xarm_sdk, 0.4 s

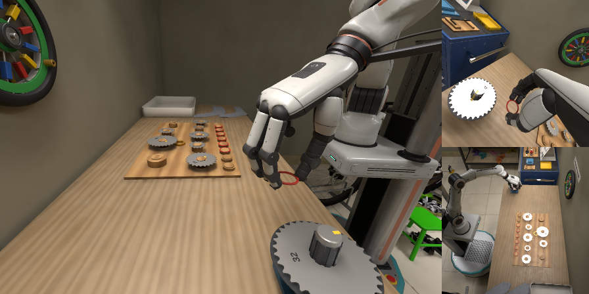R 500 508 148, 1 -1 -100, 96 28 1, 35, tips 21 37 177, 34 93 178, 9 94 178, -14 61 79, -32 59 72. Base. Camera 611 808 319, 1 -92 -39, -100 -3 3
arm.set_servo_cartesian([500.3, 507.8, 147.8, 179.7, 0.7, 106.2])
arm.set_gripper_position(218)
arm.move_thumb(21.3, 37.3, 176.6)
arm.move_index(33.8, 93.1, 177.8)
arm.move_middle(9.1, 94.0, 177.8)
arm.move_ring(-14.0, 61.4, 79.2)
arm.move_little(-31.5, 59.1, 72.3)
base.move(0.0, 0.0, 0.0)

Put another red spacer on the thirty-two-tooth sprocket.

arm.set_servo_cartesian([474.3, 591.7, 149.9, 179.9, 0.0, 115.7])
arm.set_gripper_position(128)
arm.move_thumb(21.7, 43.8, 175.4)
arm.move_index(33.3, 89.7, 177.0)
arm.move_middle(9.0, 90.9, 176.8)
arm.move_ring(-14.2, 61.0, 79.4)
arm.move_little(-31.0, 59.0, 72.4)
